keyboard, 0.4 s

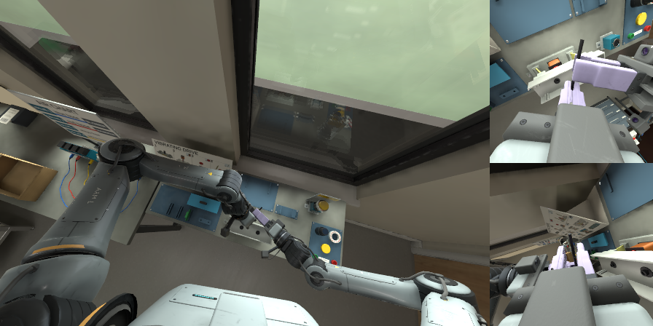R 53 729 48, -65 34 68, 23 94 -25, 24. L 14 736 18, 23 94 -25, 65 -34 -68, 4. Base. Head 8 69. Camera 966, 0 93 36, 100 0 0

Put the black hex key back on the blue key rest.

R> a1 f1 w1 x24 L> x4
